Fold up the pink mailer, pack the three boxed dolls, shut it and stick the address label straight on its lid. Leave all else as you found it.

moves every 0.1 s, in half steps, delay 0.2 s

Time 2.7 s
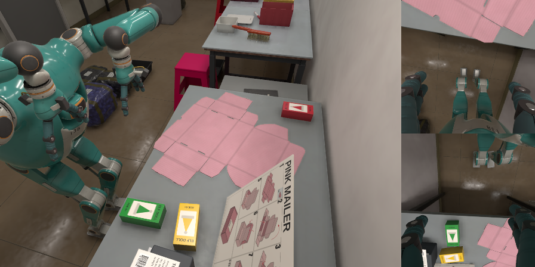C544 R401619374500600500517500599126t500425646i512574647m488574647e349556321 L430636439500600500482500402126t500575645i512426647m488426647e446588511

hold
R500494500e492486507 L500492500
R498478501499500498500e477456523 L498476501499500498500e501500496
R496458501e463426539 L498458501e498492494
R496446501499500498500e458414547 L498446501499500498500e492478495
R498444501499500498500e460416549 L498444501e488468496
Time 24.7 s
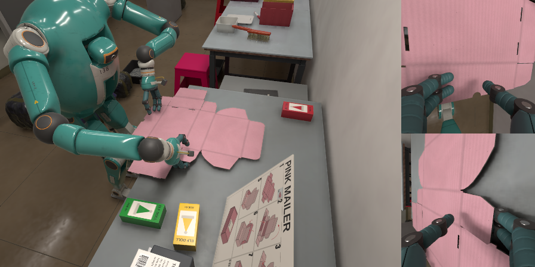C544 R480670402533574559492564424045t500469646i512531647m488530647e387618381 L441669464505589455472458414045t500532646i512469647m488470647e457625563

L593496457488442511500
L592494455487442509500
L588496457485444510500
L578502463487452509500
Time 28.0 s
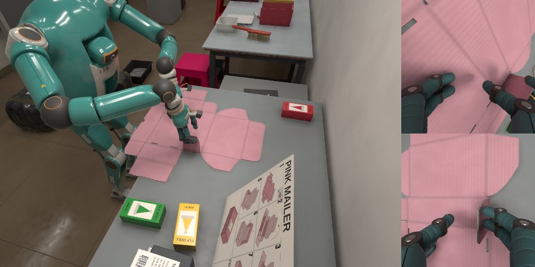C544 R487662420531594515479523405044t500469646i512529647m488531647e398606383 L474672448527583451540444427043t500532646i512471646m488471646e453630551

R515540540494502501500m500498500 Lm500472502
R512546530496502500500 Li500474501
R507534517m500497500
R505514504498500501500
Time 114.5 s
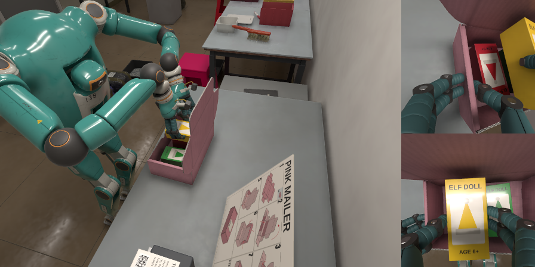C544 R478650412531595508471518406057t500461645i512536647m488536647e414607349 L481662438529582450453467418007t500511645i512487646m488487646e454622541

R499532489517498493500
R497534490513498495500
R497522486504500498500
R495506482492504502500
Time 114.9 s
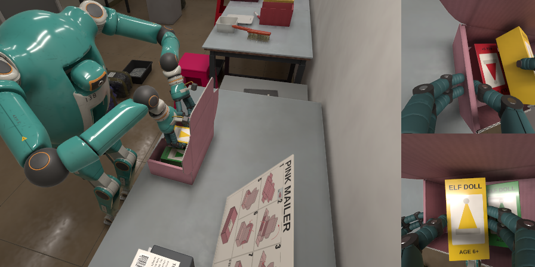C544 R477656410536589527476537410057t500461645i512536647m488536647e403614341 L481662438529582450453467419007t500511645i512487646m488487646e454622541

R492500481485508506500
R491502480481508508500
R491502480479508507500
R493504483477506508500
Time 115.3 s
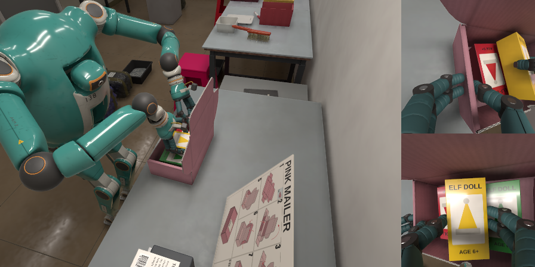C544 R476659406536590523473534410057t500461645i512536647m488536647e402614340 L481662438529582450453467419007t500511645i512487646m488487646e454622541

R500510500466504513500
R507516517457502516500
R508508523467500511500
R507500521484500504500
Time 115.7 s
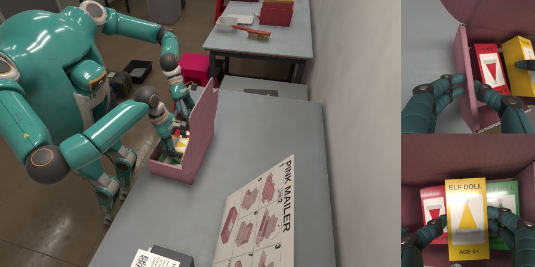C544 R475661403529596499467510406057t500461645i512536647m488536647e412610348 L481662438529582450453467418007t500511645i512487646m488487646e454622541

R505498518495500503500
R506496520496500502500
R509498520
R509498520498500501500
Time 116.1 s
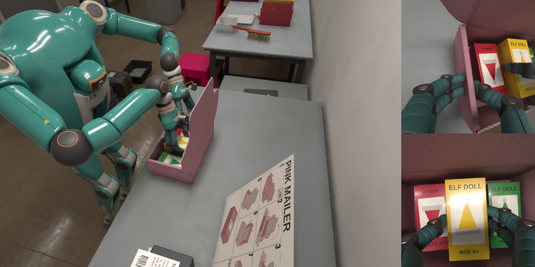C544 R476661407525596488467497406057t500461645i512536647m488536647e417609353 L481662438529582450453467418007t500511645i512487646m488487646e454622541

R507498521
R506496520
R504498512
hold
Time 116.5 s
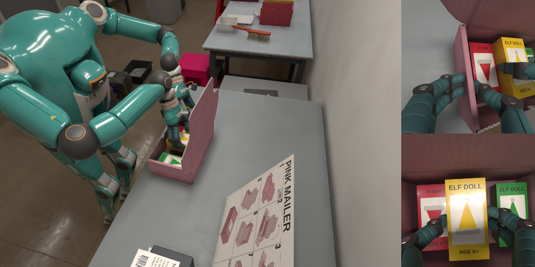C544 R478661411525596487467495406057t500461645i512536647m488536647e420608358 L481662438529582450453467418007t500511645i512487646m488487646e454622541

hold
hold
R494502485504500498500
R489508472507502496500
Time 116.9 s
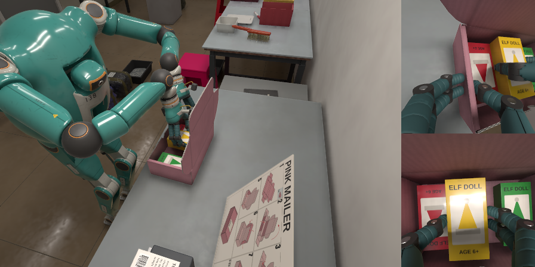C544 R479661412525596487467495406057t500461645i512536647m488536647e421608359 L481662438529582450453467418007t500511645i512487646m488487646e454622541

R492518477507502496500
R498528492
R500532500
R498530501
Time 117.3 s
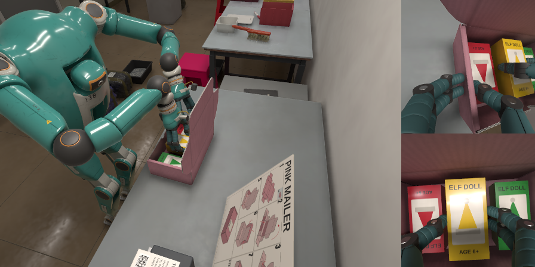C544 R477665408527596490466500406057t500461645i512536647m488536647e416611354 L481662438529582450453467419007t500511645i512487646m488487646e454622541

R500518500
R500508500
hold
hold
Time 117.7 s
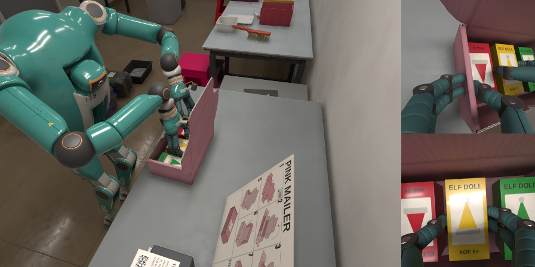C544 R477668409527596490466500406057t500461645i512536647m488536647e416613355 L481663438529582450453467418007t500511645i512487646m488487646e454622541

R500500500
hold
hold
hold
R500500500500500500500
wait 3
Rt500508499i500493499m500493499 Lt500494498i500503499m500507498
Rt500502500i500498500m500498500 Lt500498499i500501499m500502499
Rt500499500i500501500m500501500 Lt500501500i500499500m500499500
Rt500498500i500503500m500502500 Lt500502500i500498500m500498500
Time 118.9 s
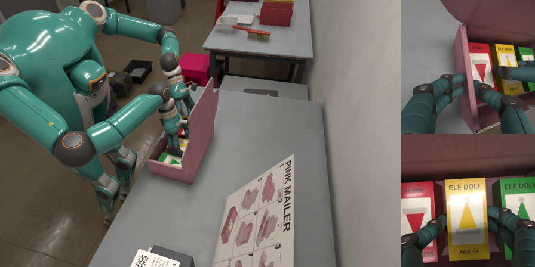C544 R477669409526596490466499406058t500461645i512536647m488536647e416613355 L481662438529582450453467419008t500512645i512486646m488487647e454622541

Rt500498500i500503500m500503500 Lt500503500i500497500m500497500
Lt500505500i500495500m500496500
Lt500514500i500487501m500488500
Rt500501500m500502500 Lt500517500i500485501m500485500
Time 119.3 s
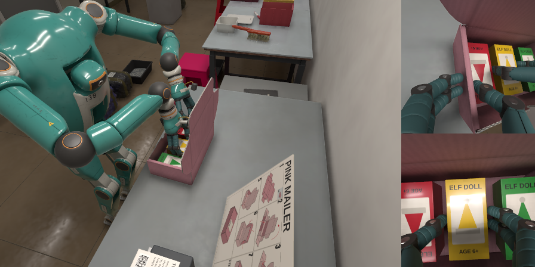C544 R477669409526596490466500406063t500458646i512539647m488538647e416613355 L481662438529581450453466419015t500515645i512483646m488483647e454622541

Rt500501500 Li500489500
Li500494500
hold
hold
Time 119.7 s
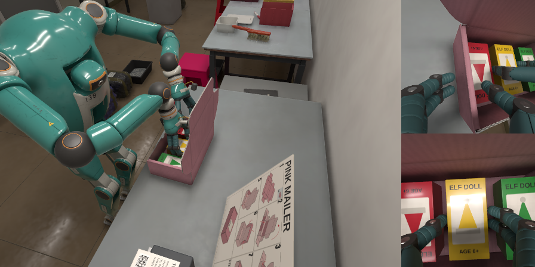C544 R477669409526596490466500406063t500459646i512539647m488539647e416613355 L481662438529582450453466419045t500532646i512470647m488469647e454622541

R500496500
R498482501 L500498500
R496464502i500501500m500502500 L501490502
R488440502m500501500 L502472504
R478424498503498501500 L502458508501500502500
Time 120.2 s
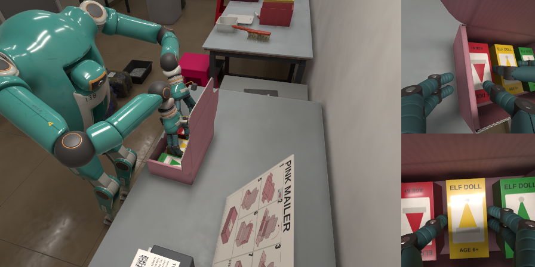C544 R477666409526596490466500406063t500459646i512539647m488539647e417611354 L481662438529582450453466419046t500532645i512469647m488469647e454621541

R468436469506498499500 L502456521506500506500
R458458438512496498500 L506462533508500511500
R450476411519496497500 L507468544513498516500
R447484397520494496500 L508472550515498519500
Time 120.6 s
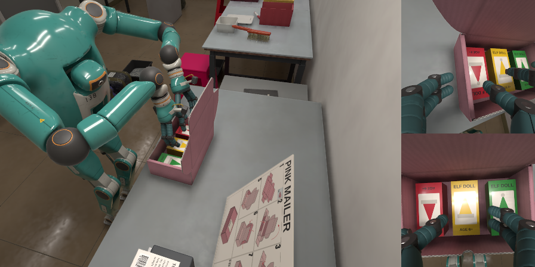C544 R473653406527596492467502406064t500459646i512539647m488540647e415605349 L482655441527583451453467418046t500532645i512469647m488469647e456617543

R446488390520494496500 L511472555516498521500
R446488390520494496500 L509476552515498519500
R446488390520494494500 L504484529508498511500
R453488403518496495500
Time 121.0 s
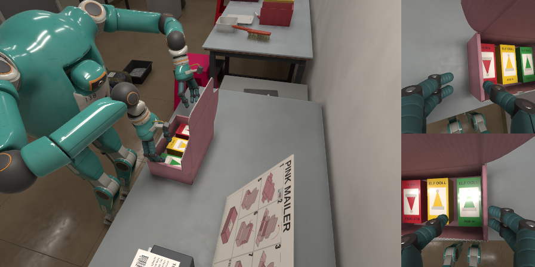C544 R460649383530595509471518406064t500459646i512540647m488540647e383600325 L484648453514591461459470414046t500532645i512469647m488468647e457607547

R471492441510498497500 L500500500501500502500
R492498481
R502500499
hold
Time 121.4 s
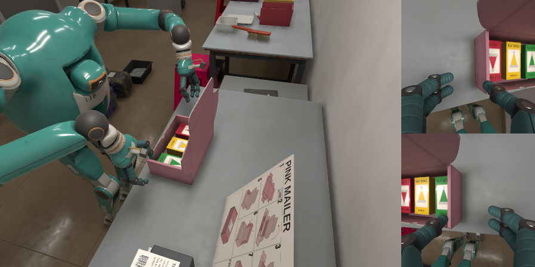C544 R452647367533592520475529408064t500459646i512540647m488540647e367594319 L484646455511592464461471413046t500532645i512469647m488468647e457606548

R498502505501506502500t500501500i500499500 L495500496501494502500t500505500i500495500m500495500
R493506522508524507500t500504500i500497500m500497500 L481504485498476510500t500507500i500493500m500493500
R489508540514544513500t500501500i500499500m500500499 L466510475498456517500
R490510549517554516500t500505500i500496500m500496500 L459512470498446522500m500497500
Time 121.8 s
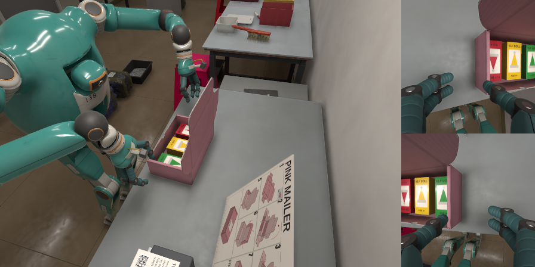C544 R452647368532593520471529409063t500459646i512539647m488540647e368595320 L483647455511593464465470411051t500535645i512467647m488466647e458606546

R491510550517556516500t500499500i500500499m500499500 L458510468498446522500
R488510550517554516500t500499500i500501500 L458510468496446522500
R488510550516554517500i500501500 L459510470496444522500
R488512550516554517500 L459512470498444522500
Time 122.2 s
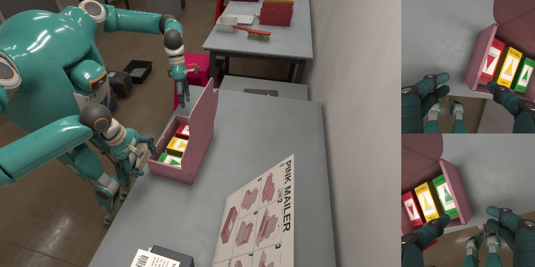C544 R450649376529594519439534428057t500463646i512537646m488538647e372598321 L475649449510594467500466406059t500539645i512462647m488462647e459610541

R490516549517552516500 L462514471498448522500
R493524542514544513500 L466522470499456519500
R495534534509532509500 L473532474498466513500
R499546528506518506500 L482544478499480507500
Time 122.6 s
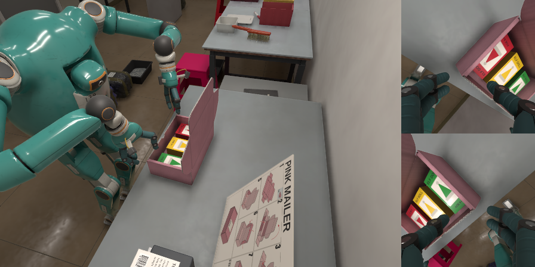C544 R447652387526595520413532462060t500461646i512538646m488538647e378604324 L467651443508595468543468416059t500539645i512462647m488462647e459615533

R502552521504508503500 L486550482499492503500
R499548514 L490550490
R491540509 L488544495
R489532508 L488534499
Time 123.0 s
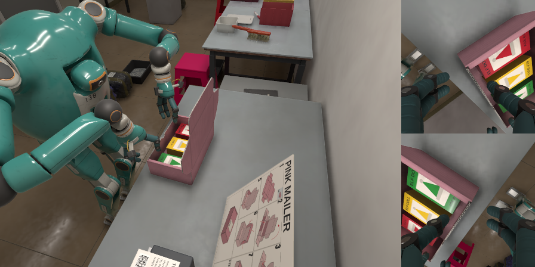C544 R447662394524595520407528478060t500461646i512538646m488538647e381613327 L462662437507595469559471424059t500539645i512462647m488462647e457623529

R491528505 L492530502
R496526502 L496526502
R497526499 L498522501
L500514500
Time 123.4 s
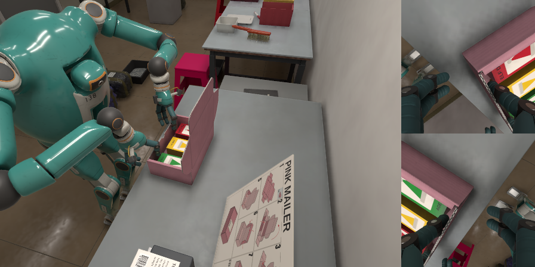C544 R445668395525595521407529478060t500461645i512538646m488538647e380616328 L460668437507595469559471425060t500539645i512462647m488462647e455626529

R499522498t500501501 L502506499
R507520501 L506502494t500498500
R513520502t500503501 L509500491t500497500
R517522502 L511498487
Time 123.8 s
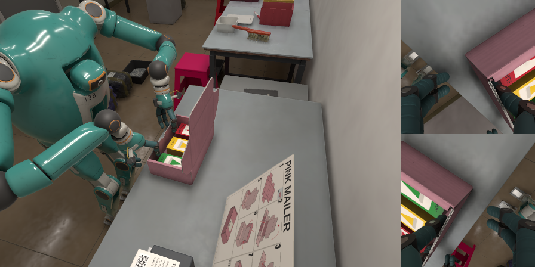C544 R445669395528594521408532479061t500459645i512538646m488538647e378616327 L460671437507595469559471425061t500541645i512462647m488462647e454628529

R520522503t500499502 L513498486t500499500
R520524503t500496503 L514500488t500501500
R517524502t500494503 L512500489
R510524502t500493503
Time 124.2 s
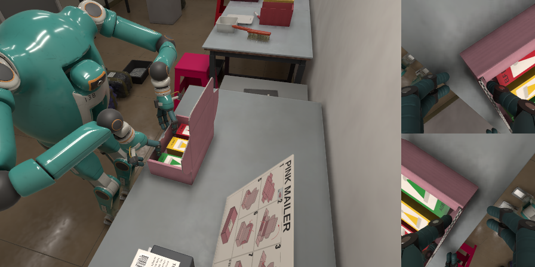C544 R447668396529593521408533479054t500466644i512538646m488538647e380617328 L461671435507595469559471424059t500538645i512462647m488462647e455627527

R504520498t500494503 L504494498
R496502497t500495502 L498478505
R490480494t500498502 L496460509
R490452485t500501501 L499440516
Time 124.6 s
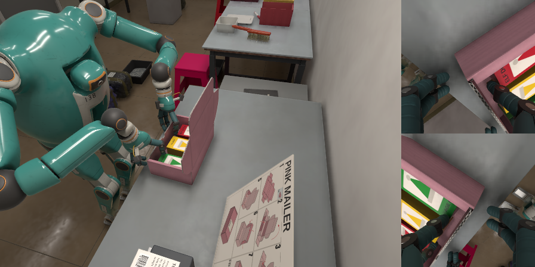C544 R449668397528594521408533479061t500459646i512538646m488538647e382618329 L462671434507595469559471424059t500539645i512462647m488462647e455627526

R491432478499498503500t500503499 L506432524500502500500
R491436471497490499500t500503498 L512438527501508497500
R497448465494480497500 L520452530501520493500
R504464457488464490500t500501499 L532466531504538486500
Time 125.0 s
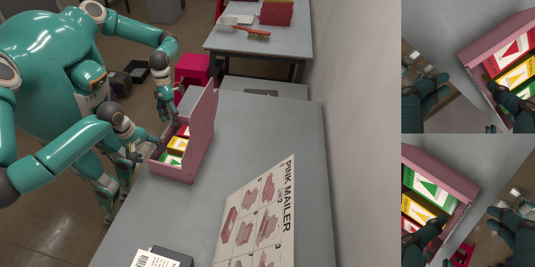C544 R447660394525595520407530478062t500458647i512538646m488538647e382612327 L462660437508595469558470424059t500539645i512462647m488462647e458622528

R510476447485448485500 L540476533503550480500
R511484444483442484500 L543484534504556478500
R512488446483442484500 L544488536504558478500
R513490448483442484500 L543490534503558476500
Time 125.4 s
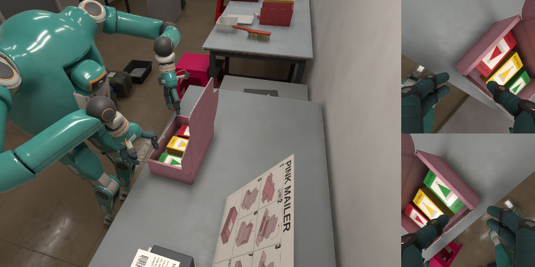C544 R448651384527594520418533453060t500461645i512538646m488538647e376603323 L469651444509594468534467412059t500539645i512462647m488462647e459614535

R512490446483442484500 L543490534503558476500
R512490446483442484500 L543490534504558478500
R510490451484446483500 L541490530502554478500
R506494472490468490500 L523494517501532486500
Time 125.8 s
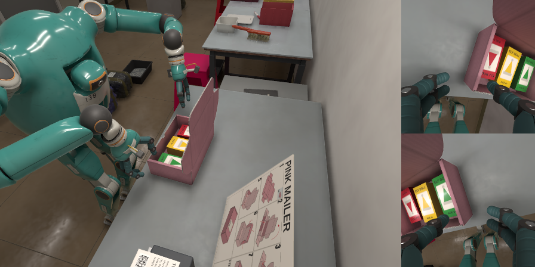C544 R451648373530593520451533419060t500461645i512538646m488538647e370598320 L478648451511593466488467406059t500539645i512462647m488462647e458608544

R502500492496488497500 L507500505
R500502500500498500500 L500502500500502500500
hold
L500500500
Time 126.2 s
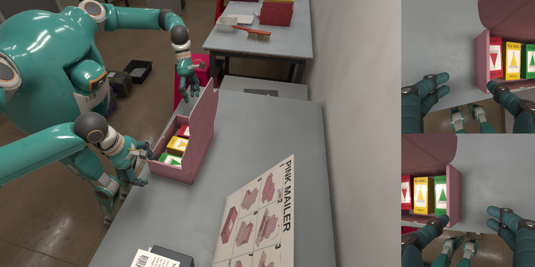C544 R452647366531593521475529408060t500461645i512538646m488538647e367595319 L483647455512592464462471412060t500539645i512462647m488462647e457605548

hold
hold
R501502502
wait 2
R498502505501504502500
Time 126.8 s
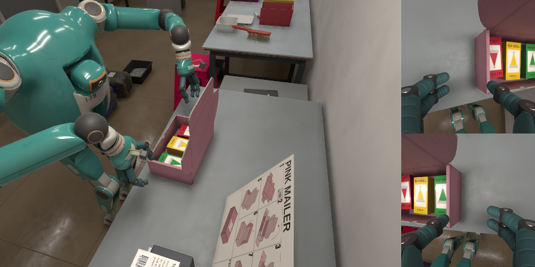C544 R452647366532593521475529408060t500461645i512538646m488538647e367595319 L483647455512592464461471413060t500539645i512462647m488462647e457605548

R496506527506522506500e513502502
R495510550513542511500
R496510561515552515500
R494512562516554517500
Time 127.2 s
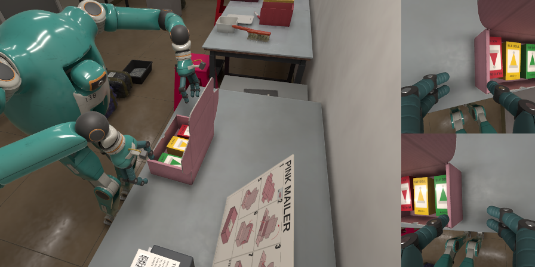C544 R452648369531593520468530410060t500461645i512538646m488538647e368596320 L483647455512592464461471413060t500539645i512462647m488462647e457605548

R494512562517554516500
R494512562516554514500
R493512563515554515500
R493512560515552515500
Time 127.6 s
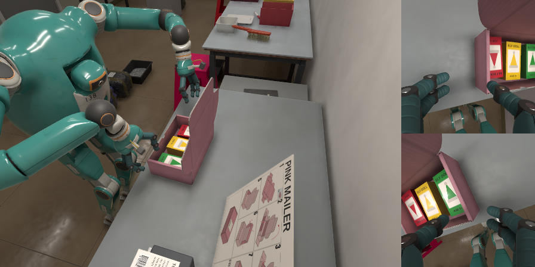C544 R450650382528594520433534434060t500461645i512538646m488538647e376601322 L483647455512593464461471413060t500539645i512462647m488462647e457605548

R496520556514546513500
R498530547510536510500
R500544534506522508500
R502554526504510503500
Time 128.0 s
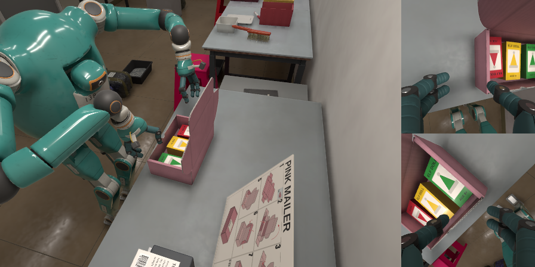C544 R449654396525595520409530471060t500461645i512538646m488538647e387610329 L483647455512593464461471413060t500539645i512462647m488462647e457605548

R502554517
R498550510500500500500
R496546505
R497540504
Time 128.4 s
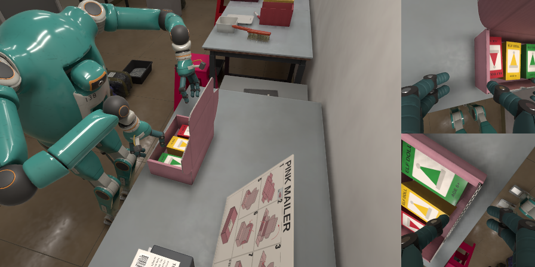C544 R449665401525595520407529478060t500461645i512538646m488538647e388618332 L483647455512593464461471413060t500539645i512462647m488462647e457605548

R498524501
hold
hold
hold
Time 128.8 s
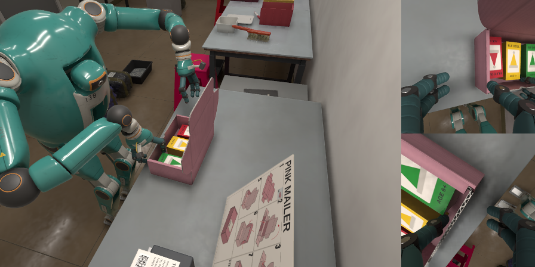C544 R449672402524595520407529478060t500461645i512538646m488538647e387620333 L483647455512593464461471413060t500539645i512462647m488462647e457605548

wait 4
R494496497506498511500 Lt500495500i500505500m500505500
R488494490509498520500
R489494483507498517500 Lt500495500i500505500m500505500
R492496481504498512500 Li500502500m500502500
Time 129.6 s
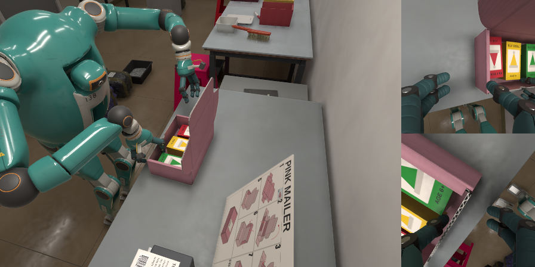C544 R447671401517596523405522478060t500461645i512538646m488538647e387619332 L483647455512592464461471413053t500536645i512465647m488465647e457605548

R495498487 Lt500494499i500505499m500505499
R500500496 Lt500498500i500502500m500502500
R505502502
R511502503499500498500t500501500 Lt500502500m500499500
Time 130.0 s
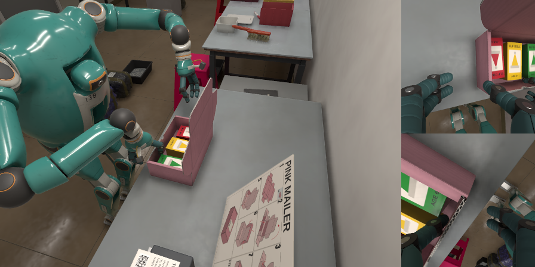C544 R446670399512596525404518477060t500460645i512538646m488538647e386618331 L483647455512592464461471413044t500531645i512469646m488469646e457605548

R514500501498500496500 Lt500501500
R514500501500502496500
R513502502
R511502503499500498500
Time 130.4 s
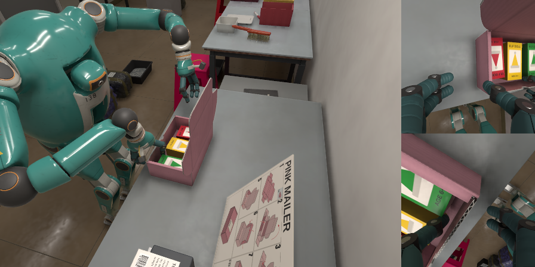C544 R449670399514596524405520478059t500461645i512538646m488538647e387618332 L483647455512593464461471413046t500532645i512469647m488469646e457605548

R508500502
R503496501499500498500
R494482501498500496500
R487462498498502492500
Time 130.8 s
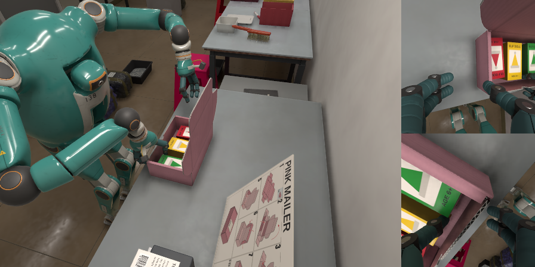C544 R451671399515596524405521478059t500461645i512538646m488538647e388619333 L483647455512593464461471413046t500532645i512469647m488469646e457605548

R486444487497502490500
R487436475495500491500
R490438464494492489500
R495450457493482488500
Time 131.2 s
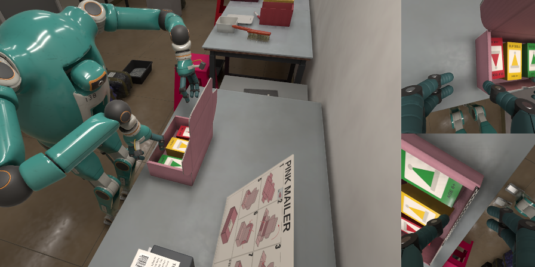C544 R448661397521595522406526478059t500461645i512538646m488538647e386615330 L483647455512592464461471413046t500532645i512469647m488469646e457605548

R501466450489464488500
R507476444485450485500
R510482442484444483500
R510486442483442484500
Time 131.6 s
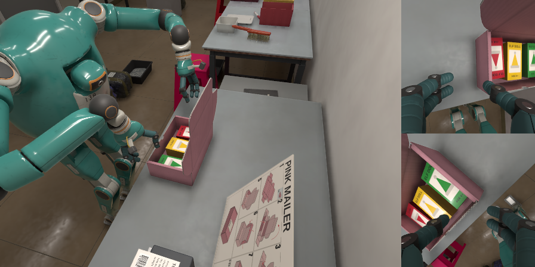C544 R448651386527594520418533453059t500461645i512538646m488538647e378604323 L483647455512592464461471413046t500532645i512469647m488469646e457605548

R511488440482442483500e466464487
R510490442482442483500
R510490442483442484500
R509490445485446485500
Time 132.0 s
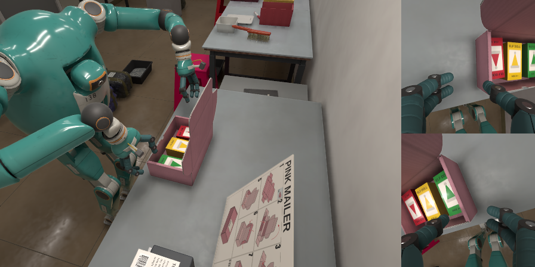C544 R451648373530593520450533420059t500461645i512538646m488538647e370597320 L483647455512592464461471413046t500532645i512469647m488469646e457605548

R506492465490466490500
R501498488495488496500
R500500500
hold
